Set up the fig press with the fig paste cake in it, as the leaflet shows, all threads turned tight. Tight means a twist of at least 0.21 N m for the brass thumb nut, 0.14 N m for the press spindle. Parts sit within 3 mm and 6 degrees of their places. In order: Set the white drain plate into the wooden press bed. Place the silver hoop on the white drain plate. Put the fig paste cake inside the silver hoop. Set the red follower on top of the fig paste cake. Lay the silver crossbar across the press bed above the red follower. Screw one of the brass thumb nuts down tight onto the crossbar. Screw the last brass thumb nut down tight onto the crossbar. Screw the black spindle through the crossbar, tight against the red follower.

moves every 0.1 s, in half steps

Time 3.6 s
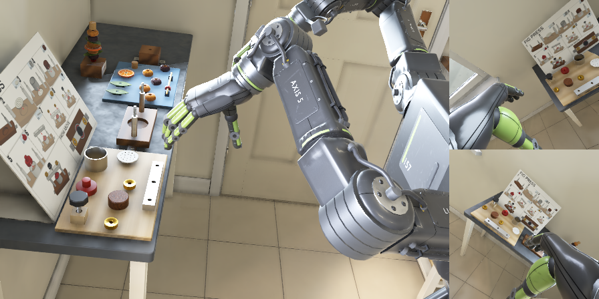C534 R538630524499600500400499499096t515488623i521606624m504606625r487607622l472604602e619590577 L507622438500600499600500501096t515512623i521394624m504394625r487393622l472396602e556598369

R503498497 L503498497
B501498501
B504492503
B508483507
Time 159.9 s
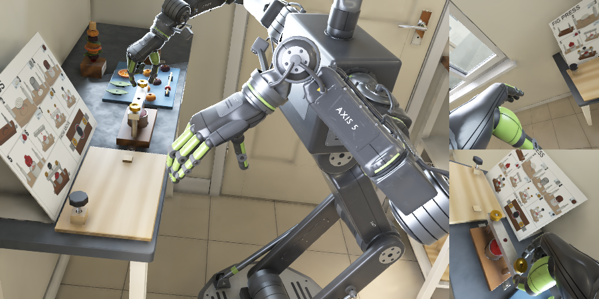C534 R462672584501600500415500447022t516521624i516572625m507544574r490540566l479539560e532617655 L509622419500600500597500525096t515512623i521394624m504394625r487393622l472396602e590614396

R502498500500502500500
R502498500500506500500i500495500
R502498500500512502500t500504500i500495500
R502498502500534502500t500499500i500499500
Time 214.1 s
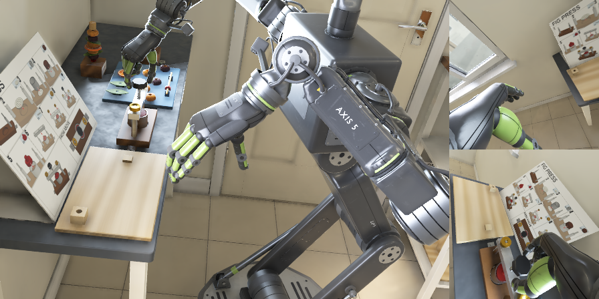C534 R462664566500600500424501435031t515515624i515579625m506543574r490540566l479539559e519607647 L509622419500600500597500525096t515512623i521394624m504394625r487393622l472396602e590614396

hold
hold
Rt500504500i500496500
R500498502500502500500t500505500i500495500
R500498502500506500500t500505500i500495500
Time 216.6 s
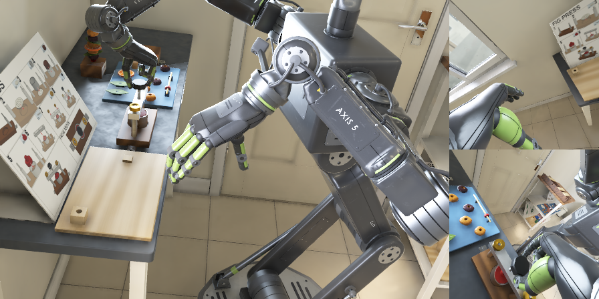C534 R463665565499600501594500533022t514521624i516572625m506545563r490542557l478541551e489598606 L509622419500600500597500525096t515512623i521394624m504394625r487393622l472396602e591614396

R500498504498612502500
R501498506498612502500
R503498506496614502500
R503498506496614502500
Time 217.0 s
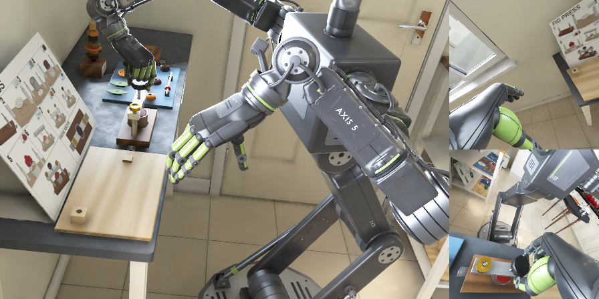C534 R462665565499600501587501452022t513521624i515571625m506545563r490542556l478542551e494601620 L509622419500600500597500525096t515512623i521394624m504394625r487393622l472396602e591614396

R503498506498614502500
R502500504498614502500t506519496i501485497r500501500
R502500504498614502500e571522580
R504500504498606502500
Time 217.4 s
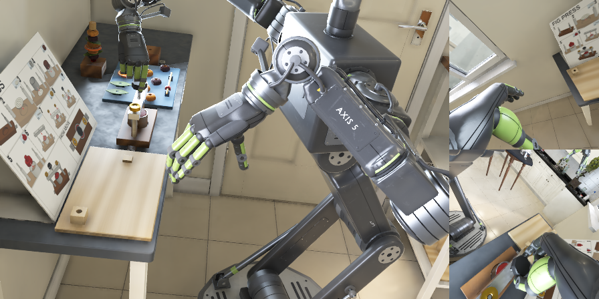C534 R462665566500600502521502402022t513521624i514572625m506545563r490543556l478542551e507603637 L509622419500600500597500525096t515512623i521394624m504394625r487393622l472396602e591614396

R504500504498594502500
R504500502498580502500
R504498502498548502500
R504498500498518502500
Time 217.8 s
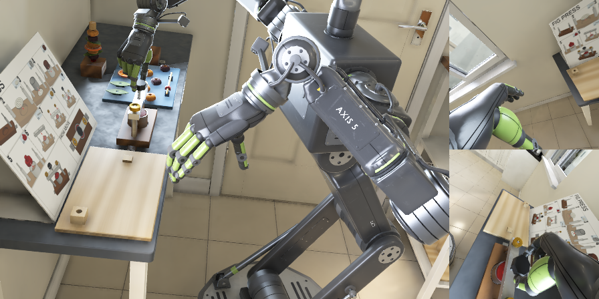C534 R462664566500600501466501406022t514522624i514573626m506545563r490543556l478542551e516604645 L509622419500600500597500525096t515512623i521394624m504394625r487393622l472396602e591614396

hold
hold
R502498500500500500500
hold
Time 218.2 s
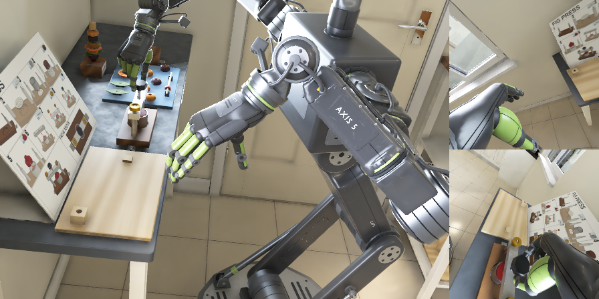C534 R462664566500600501465501406022t515522624i514573626m506545563r490543556l478542551e517603645 L509622419500600500597500525096t515512623i521394624m504394625r487393622l472396602e591614396

hold
hold
R504498500498490500500t502516497i502486497
R506498499498476500500t501507499i501494499e492518499
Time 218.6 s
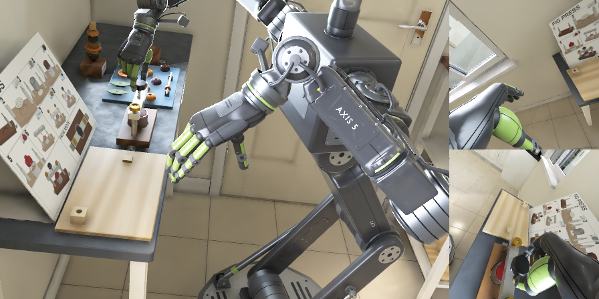C534 R462664566500600501470501405022t515522625i514573626m506545563r490543556l478542551e516604645 L509622419500600500597500525096t515512623i521394624m504394625r487393622l472396602e591614396

R506500499500452500500t500499500i500501500
R506500499500426500500t500497500i500503500
R504498498498404500500t500495500i500504500
R500496498498394498500t500493500i501505500m500499504r500499502l500499503
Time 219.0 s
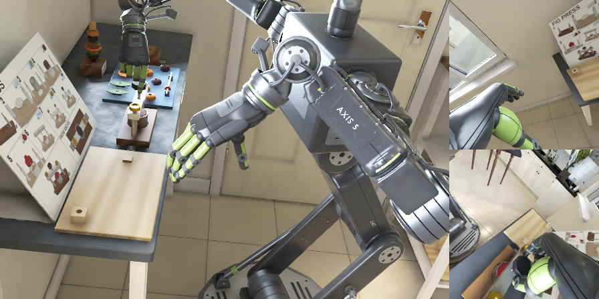C534 R462665566500600501529501404028t515518625i514577626m506545563r490543556l478542551e508606639 L509622419500600500597500525096t515512623i521394624m504394625r487393622l472396602e591614396

R500496500500392498500t500495500m500500506r500498506
R500496500500392498500t500498500i501501500m500500506r500499505l501498506e435496421
R502496500500390498500m500500506r500499503l500499504e442488417
R504496502500390500500m500499505r500500502l500500503
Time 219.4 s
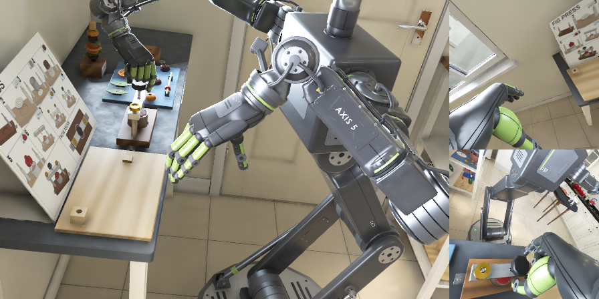C534 R462665565500600500585500447032t515515625i515579626m506544570r490541561l478540556e495605622 L509622419500600500597500525096t515512623i521394624m504394625r487393622l472396602e591614396

R504498504500392500500r500500502l500500502e461486425
R502498504500392500500m500500502r500500502
R500496504502392500500r500500502
R502498504502392500500r500500502l501500501e487470449
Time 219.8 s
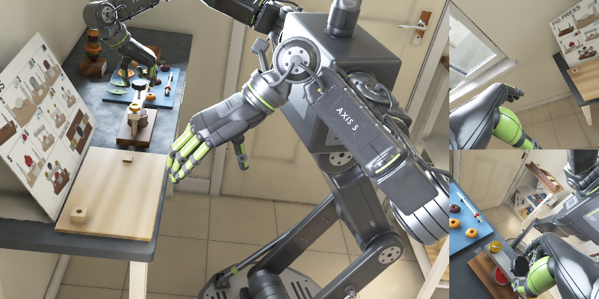C534 R463665565500600499596500527032t515515625i515579626m506543574r490541564l478540558e488603608 L509622419500600500597500525096t515512623i521394624m504394625r487393622l472396602e591614396

R502498504502392498500e496456456
R503496506500392498500r500499501
R503498506500392498500r500499501l500499501e509462489
R503498506500392500500e514458499
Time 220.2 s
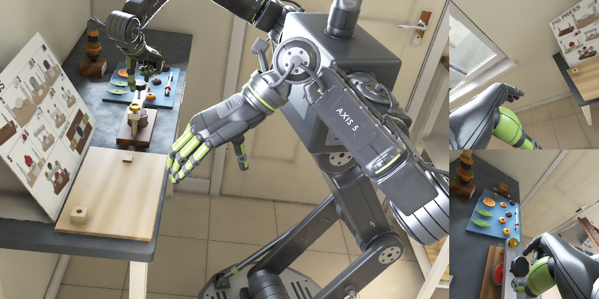C534 R463665566500600500535500593032t515515625i515579626m506544574r490540566l479539559e489594603 L509622419500600500597500525096t515512623i521394624m504394625r487393622l472396602e591614396

R503498506500392500500
R500500504500392498500
R500500504500392498500e526484546
R500500504500392498500e529500560
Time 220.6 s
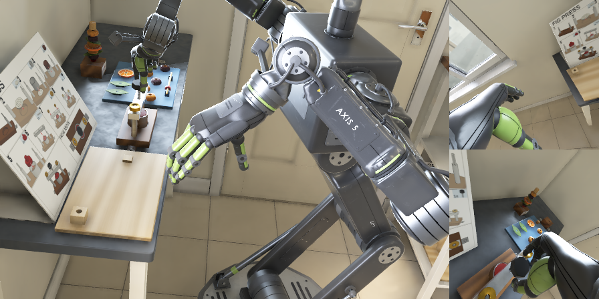C534 R463665566500600500464500593032t515515625i515579626m506544574r490540566l479539560e493589610 L509622419500600500597500525096t515512623i521394624m504394625r487393622l472396602e591614396

R502498504500392498500
R502500502500392498500
R500500502500392498500e555544598
R500500500500392498500
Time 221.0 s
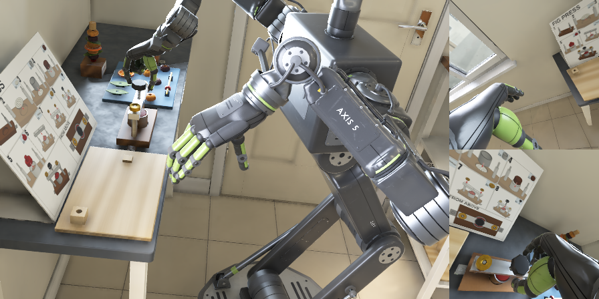C534 R463665566501600500407501537032t515515625i515579626m506544574r490540566l479539560e503595629 L509622419500600500597500525096t515512623i521394624m504394625r487393622l472396602e591614396

R500500502498398500500
R500498502498404500500
R500500502500410498500
R498500500500418498500
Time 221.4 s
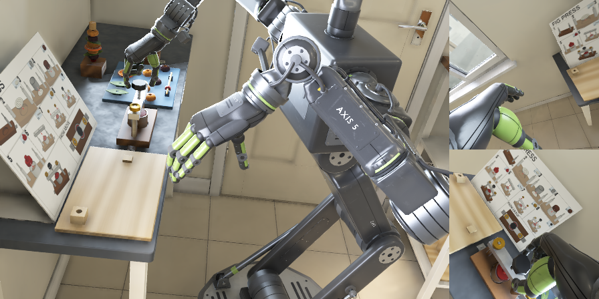C534 R463665566501600501410501457032t515515625i515579626m506544574r490540566l479539560e516604644 L509622419500600500597500525096t515512623i521394624m504394625r487393622l472396602e590614396

R498498500498426498500e526516522
R500498500498452500500
hold
hold
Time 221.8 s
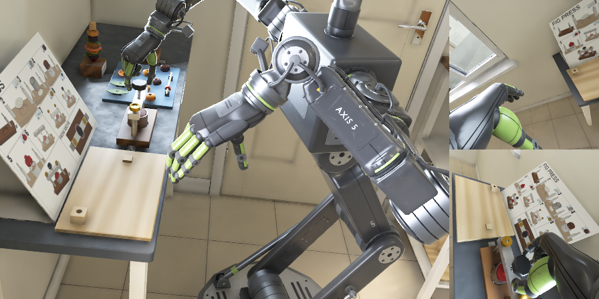C534 R462665566500600500425500433032t515515625i515579626m506544574r490540566l479539560e519607647 L509622419500600500597500525096t515512623i521394624m504394625r487393622l472396602e591614396

R502498502500500500500
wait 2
Rt500505500i500495500
R502498502500502500500
R502498502500506500500t500505500i500494500
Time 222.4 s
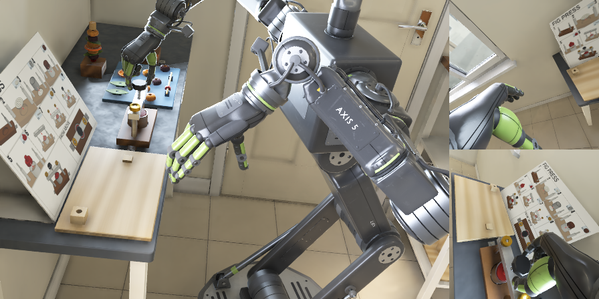C534 R462665566500600500425501434026t515519625i515575626m506544574r490540566l479539560e519607647 L509622419500600500597500525096t515512623i521394624m504394625r487393622l472396602e591614396

R502496500500514500500t500505500i500494500
R502498502500534500500t500504500i500499500
R502498502500556502500t500501499i500497499e483502489
R504498502500576502500t501507498i501491498m500500499r500500499l500500499e466508477
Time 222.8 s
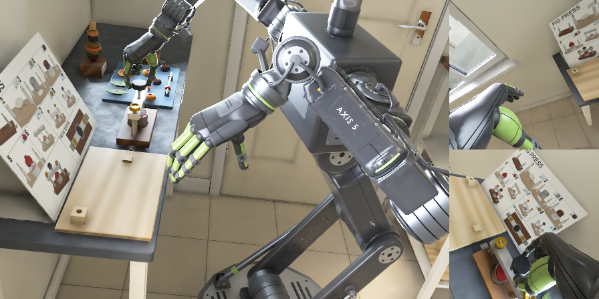C534 R462665566500600500408501461024t515521624i515575626m506544574r490540566l479539560e517607646 L509622419500600500597500525096t515512623i521394624m504394625r487393622l472396602e591614396

R504498502500592502500t502513497i502484496m500500497r500500497l501500497
R502498502500602502500t502516497i502480496
R502498502500608502500i502481496m500500497r500500497l501501497
R502496502500610502500m500500497r500500497l501500497
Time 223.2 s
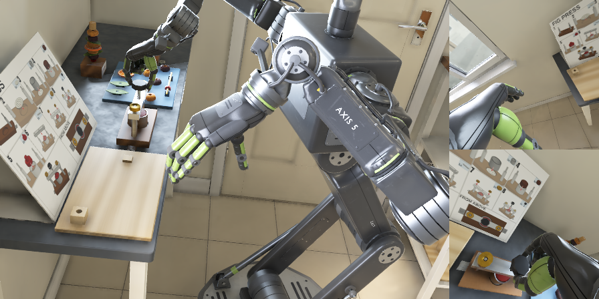C534 R463665566500600499407501537022t515521624i515572625m506544570r490540562l479539556e504604634 L509622419500600500597500525096t515512623i521394624m504394625r487393622l472396602e590614396

R504496502502612502500t502517496i502484496m500500497l500500498e431474406
R502496502502612502500m500500497r500500497l500500498e445460402
R502496502500612502500t502516496m500500497r500500497l500500498e462450407
R502496502500612502500t502516497i502485497m500500497l500501498e473460416
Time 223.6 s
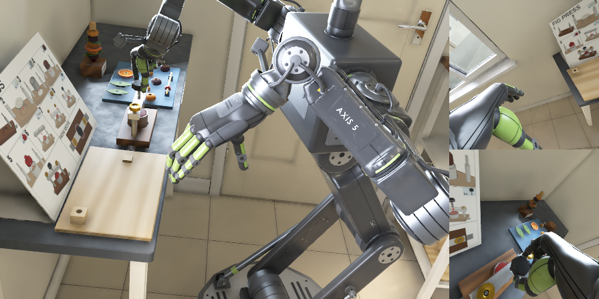C534 R463665566500600499456501590022t515521624i515572625m507544567r491540559l479539554e493596614 L509622419500600500597500525096t515512623i521394624m504394625r487393622l472396602e591614396

R502496504500612502500t502517496i501484496m500500497r500501498l500501498e482470429
R500494504500612502500m500500497
R500494502500612502500m500501498l500501499e485510469
R500496502500612500500r499501499l500501499
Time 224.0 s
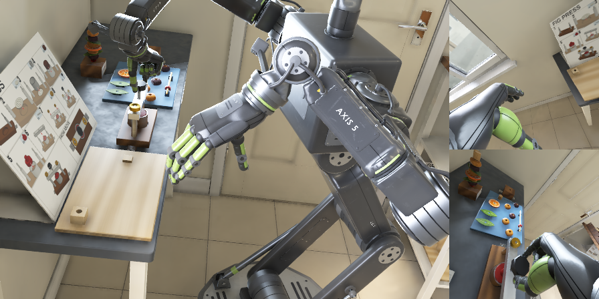C534 R463666565500600500548500588022t514521624i514571625m507544563r491541557l479541552e489594602 L509622419500600500597500525096t515512623i521394624m504394625r487393622l472396602e591614396

R500496502498612502500
R500496502498612502500e501514514
R500496502498612502500i503484496r500502499
R500496504498612502500
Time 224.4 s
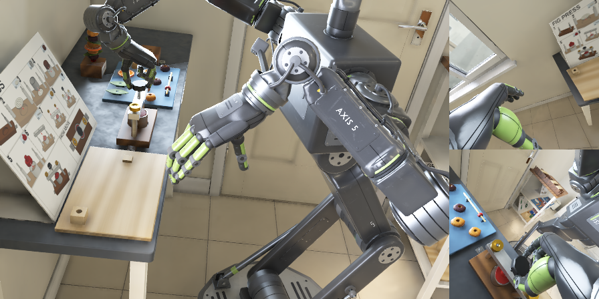C534 R463666565500600501597500523023t514521624i515571625m506545563r490542556l478541551e489597605 L509622419500600500597500525096t515512623i521394624m504394625r487393622l472396602e591614396

R500496504498612502500
R500498504498612502500
R500498504498612502500
R502498504498612504500
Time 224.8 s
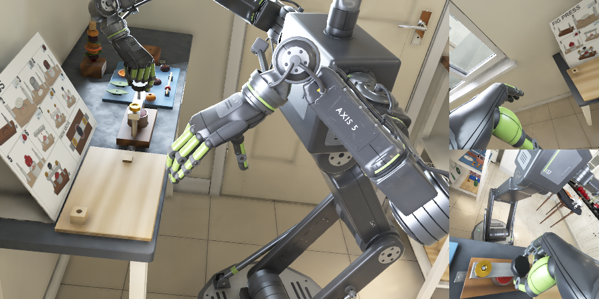C534 R462666565500600501582500443023t514520624i515571625m506545563r490543556l478541551e494600619 L509622419500600500597500525096t515512623i521394624m504394625r487393622l472396602e591614396

R502498504498614504500t505517496
R502500504498614502500e568522590
R503500506498612502500
R505498506498604504500
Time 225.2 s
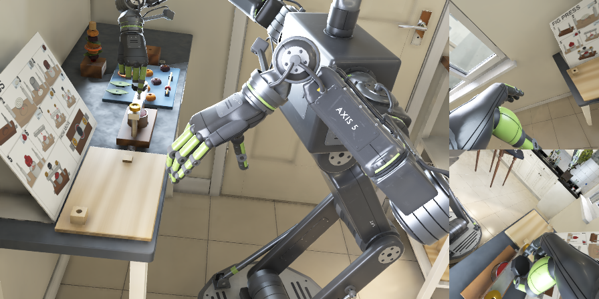C534 R462666566501600501512501401022t514521624i515572625m506545563r490543556l478541551e507602637 L509622419500600500597500525096t515512623i521394624m504394625r487393622l472396602e591614396

R504500504500592504500
R504498502498580502500
R504498502498548502500
R506498501498516502500
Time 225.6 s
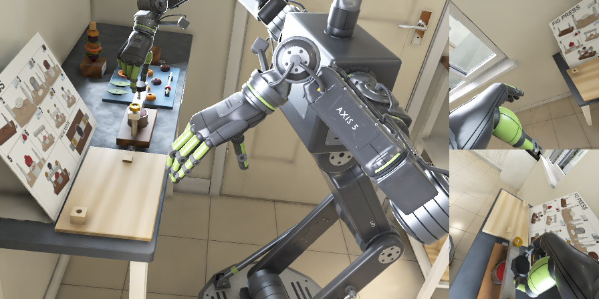C534 R462666566500600500466500406022t514521624i515572625m506545563r490543556l478541551e516602644 L509622419500600500597500525096t515512623i521394624m504394625r487393622l472396602e591614396

hold
R506498499500500500500
hold
R504498502
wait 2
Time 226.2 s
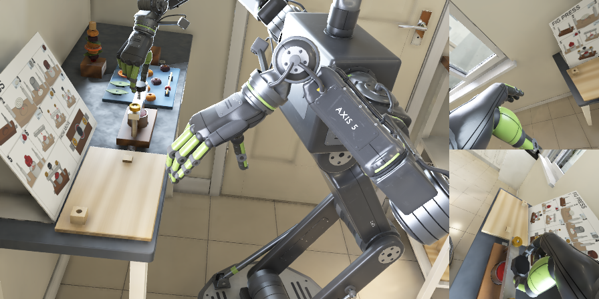C534 R462666566501600500465500406022t515521624i515572625m506545563r490543556l478541551e516602644 L509622419500600500597500525096t515512623i521394624m504394625r487393622l472396602e591614396

R504498500
Rt504514497i502486497
R506498499500492502500t501506499i500494499
R506498499500482502500t500499500i500501500e494516501
R506498499500456500500t500497500i500503500e479528492
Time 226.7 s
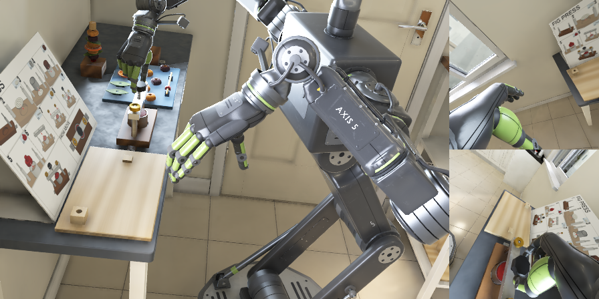C534 R462666566500600501475501403025t515520624i514574625m506545563r490543556l478541551e516603644 L509622419500600500597500525096t515512623i521394624m504394625r487393622l472396602e591614396

R504498500500428500500t500496500i501504500
R502498500500408500500t500496500i501503500
R500496500500398500500i500503500m500500501
R500498500498392498500i500502500m500499505r500499502l501498503
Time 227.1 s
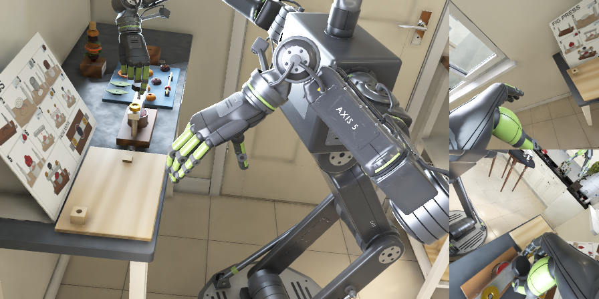C534 R462666566499600501544501410030t515516624i515578625m506545564r490543556l478541551e505606636 L509622419500600500597500525096t515512623i521394624m504394625r487393622l472396602e591614396

R502498500500390498500m500500506r500498506l500498505
R504498500500390500500m500500506r500499504l500499504
R504496502500392500500m500500506r500497504l500500502e449486418
R504496504502392500500m500499505r500498504l500500502
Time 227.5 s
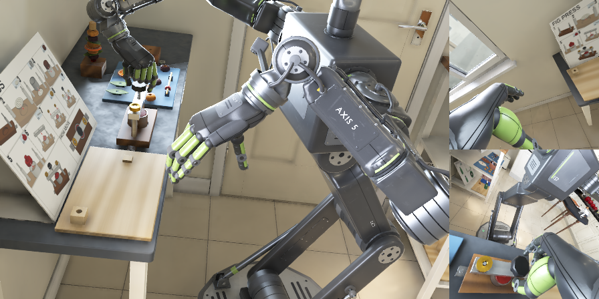C534 R463666565500600499596500472031t515516624i515578625m506544572r490540562l478540556e493605619 L509622419500600500597500525096t515512623i521394624m504394625r487393622l472396602e591614396

R502496504502392500500
R502498504502392500500e477486440
R502498504502392500500r500501501l501500502e487468447
R503498506502390500500r500501501e494462458
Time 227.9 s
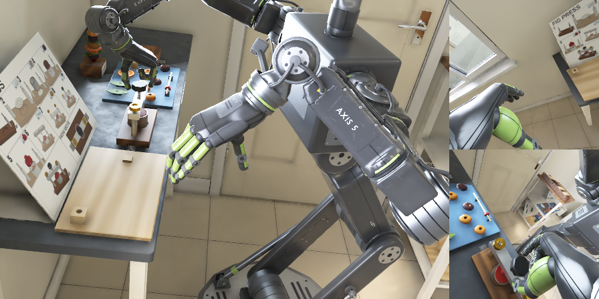C534 R463666565500600500586501552030t515516624i515578625m506543574r490540565l478539558e488601606 L509622419500600500597500525096t515512623i521394624m504394625r487393622l472396602e591614396

R503498506502390498500r500501501e502464474
R503498506500392498500l500500501
R503498506500392498500r500500501
R501498506500392498500
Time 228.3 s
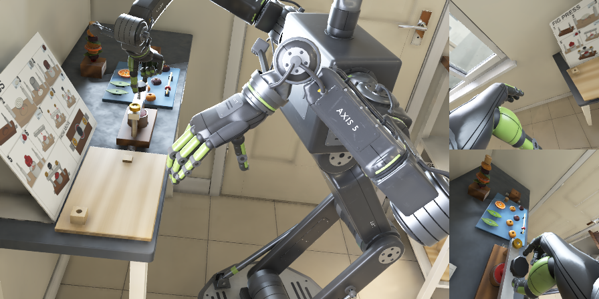C534 R463666566500600500519500598030t515516624i515578625m506543574r490540566l479539559e489595604 L509622419500600500597500525096t515512623i521394624m504394625r487393622l472396602e591614396

R500498504500394498500e517482531
R500500504500394498500
R500500504500392500500
R502500504500392498500e538496569
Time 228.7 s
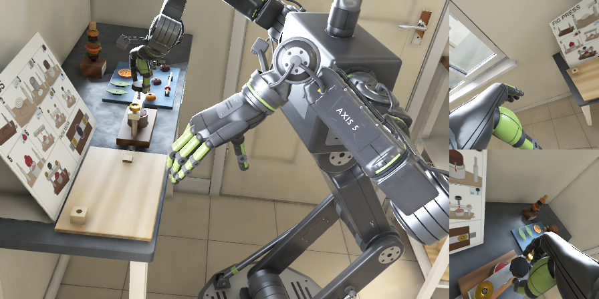C534 R463666566500600500441500580030t515516624i515578625m506543574r490540566l479539559e494593614 L509622419500600500597500525096t515512623i521394624m504394625r487393622l472396602e591614396

R502498502500392498500
R500500502498392498500
R500500500498392498500e565550601
R500500502500396500500
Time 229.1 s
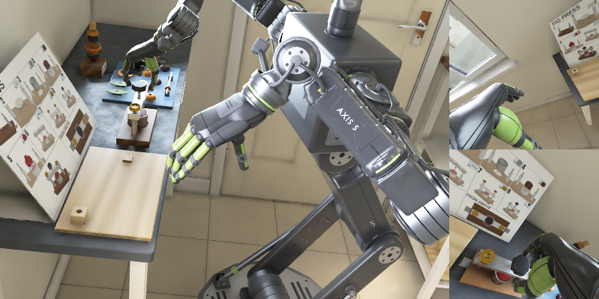C534 R463666566501600500401501511030t515516624i515578625m506543574r490540566l479539559e505598633 L509622419500600500597500525096t515512623i521394624m504394625r487393622l472396602e591614396

R500500502500400500500
R500498500498406498500
R500498500498416498500
R498500500498424498500
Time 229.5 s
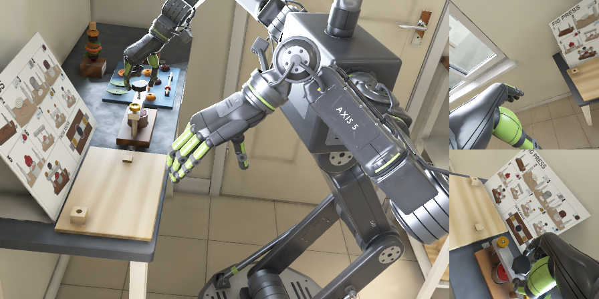C534 R463666566501600501416501446030t515516624i515578625m506543574r490540566l479539559e517606646 L509622419500600500597500525096t515512623i521394624m504394625r487393622l472396602e591614396

R498498502498448500500
hold
R502498502
hold
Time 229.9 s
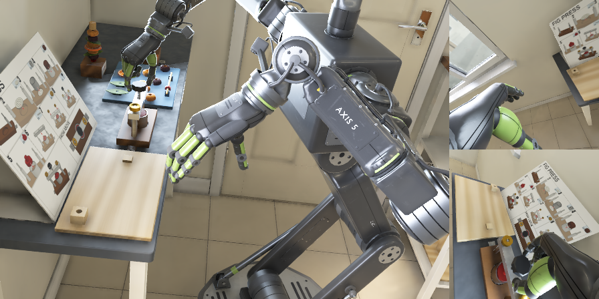C534 R462666566500600500425500433030t515516624i515578625m506543574r490540566l479539559e519608647 L509622419500600500597500525096t515512623i521394624m504394625r487393622l472396602e590614396

Rt500503500i500497500
Rt500505500i500495500
R502498500500502500500
R502498500500506500500t500504500i500495500
R502498502500510500500i500501500
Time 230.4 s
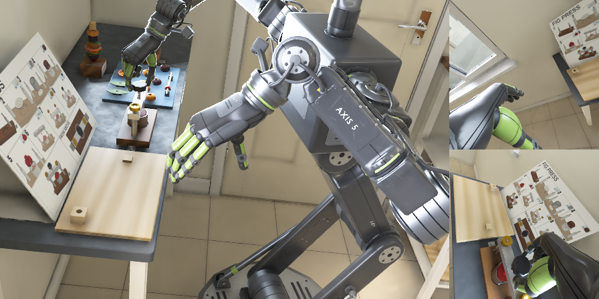C534 R462666566500600500424500435024t515520624i515574625m506543574r490540566l479539559e519608647 L509622419500600500597500525096t515512623i521394624m504394625r487393622l472396602e591614396

R502498502500528500500t500501500i500498500
R502498502500552500500t501507499i501491499m500500499r500500498l500500499
R502498502502574502500t502513498i502484497m500500497r500500497l501500497e468502481
R504500502502588502500t502515497i502483496e449508464
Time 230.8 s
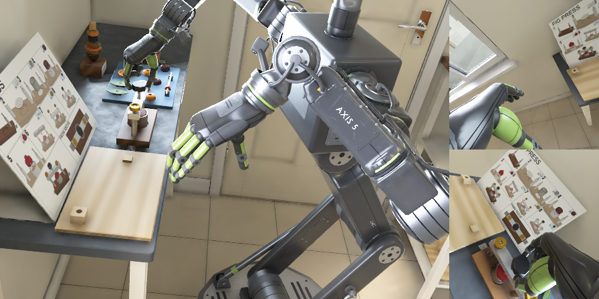C534 R462666566501600501406501466022t515521624i515573625m507543573r490540565l479539558e515608645 L509622419500600500597500525096t515512623i521394624m504394625r487393622l472396602e591614396

R504498502500600502500t502516497i502482496m500500497r500500497
R504498502498608502500m500500497r500500497l501500498
R502498502500610502500m500500497l500500498e424464410
R502496502502612502500m500500497r500500497l500500498
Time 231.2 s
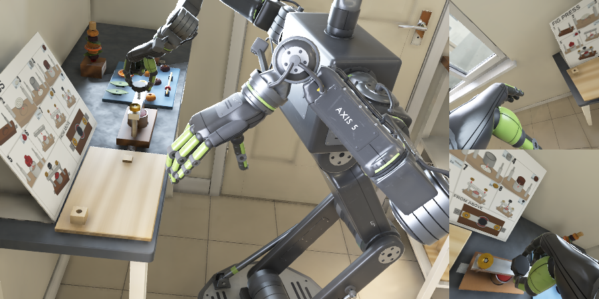C534 R463666566500600499406501533021t515522624i516573625m507543569r490540562l479539555e500604630 L509622419500600500597500525096t515512623i521394624m504394625r487393622l472396602e591614396

R502496502502612500500t501517496m500500497r500500497l500500498e443462403
R502498504500612500500e459448403
R502496504502612502500t502517496m500500497r500501498l500501498e472448414
R502496504502612502500e480470430
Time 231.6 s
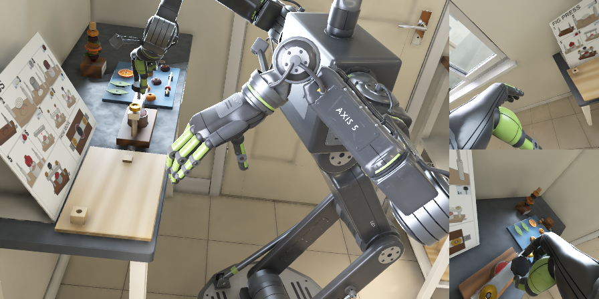C534 R463666566501600499472501596022t514521624i516572625m507543566r491540558l479540553e491595610 L509622418500600500597500525096t515512623i521394624m504394625r487393622l472396602e591614396

R502496504500612502500
R502496504500612502500i501484496m500501498r499501499l500501499
R502496502500610502500e488516481
R502496502500610502500
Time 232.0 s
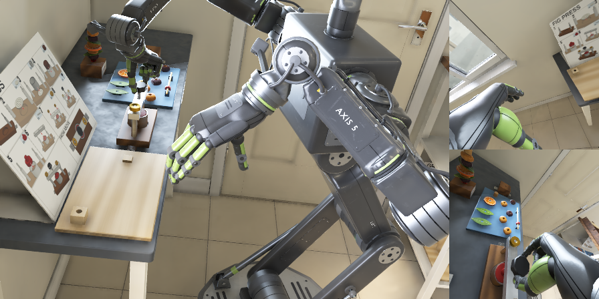C534 R463667565500600499554500584022t514521624i515572625m507544563r490541557l478541552e488596603 L509622419500600500597500525096t515512623i521394624m504394625r487393622l472396602e591614396

R502496502500610502500t503518496m500501500r500501499l500501499
R500496502500610502500
R500496502498610502500
R502496502498612502500
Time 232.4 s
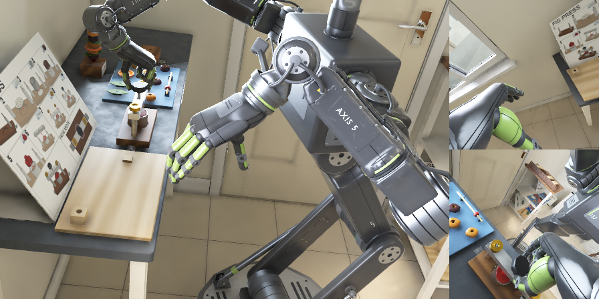C534 R463667565500600500599500516023t515521624i515572625m507545563r490542556l478542551e489600608 L509622419500600500597500525096t515512623i521394624m504394625r487393622l472396602e591614396

R502498502498612502500
R502498502500610502500
R502498504500610502500
R502498504498612502500e557498581
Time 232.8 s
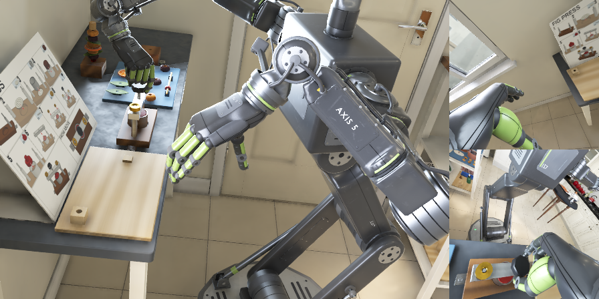C534 R462667565500600501578501437023t514521624i515572625m507545563r490542556l478542551e496602623 L509622419500600500597500525096t515512623i521394624m504394625r487393622l472396602e591614396

R502500502498612502500
R504500502500612504500e569520580
R504500502500604504500
R504500502498592504500
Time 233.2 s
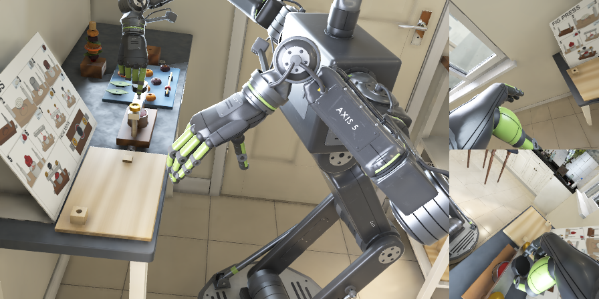C534 R462667566501600501515501401023t514521624i515572625m507545563r490542556l478542551e510604640 L509622419500600500597500525096t515512623i521394624m504394625r487393622l472396602e591614396

R504500502498584502500
R504498502498554502500
R504498500500520502500
hold
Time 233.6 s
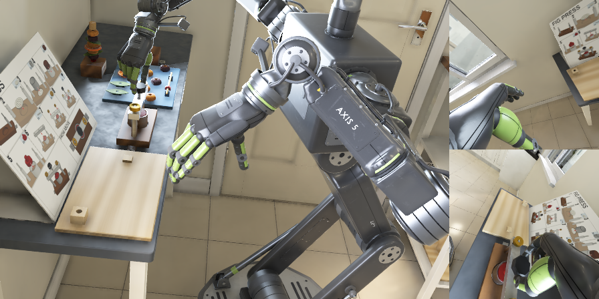C534 R462667566501600500465500406022t514521624i515572625m507545563r490542556l478542551e516604645 L509622419500600500597500525096t515512623i521394624m504394625r487393622l472396602e591614396

hold
R504498500500490502500t504515497i502486497r500501500
R504498500500478502500t502506499i501494499e492512497
R504498500500450500500t499499500i500501500r500499500
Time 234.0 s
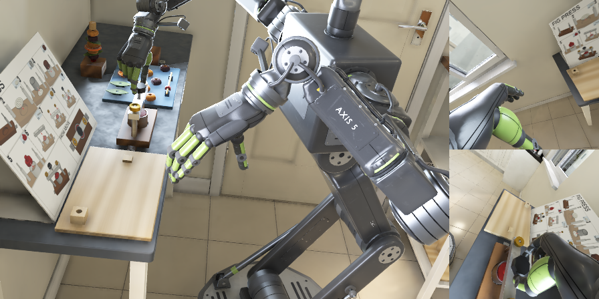C534 R462667566500600500470500405023t515521624i515572625m507545563r490542556l478542551e515605644 L509622419500600500597500525096t515512623i521394624m504394625r487393622l472396602e591614396

R504498500500424500500t499497500i500503500r500499500
R504498498500406500500t499495500i500504500
R502498498500394498500t500494500i501505500m500499504r500500503l500498503
R500498500500390498500t500496500i500503500m500499506r500499503
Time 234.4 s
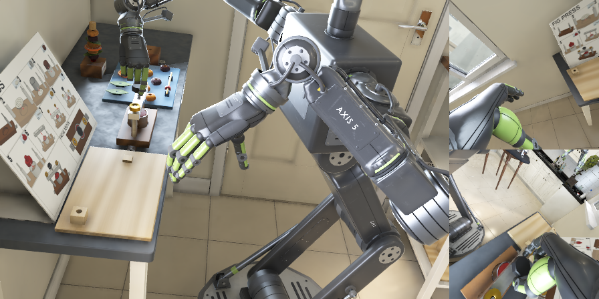C534 R462667566500600501538501408030t514516624i515577625m507545564r490541557l478542551e504606635 L509622419500600500597500525096t515512623i521394624m504394625r487393622l472396602e590614396

R500498500500390500500m500500506r500499507l501498506
R502496500500392500500m500500506l500500504
R504496502500392498500m500499505l501500502e451486418
R504498504500390498500m500499504r500500502l500500502
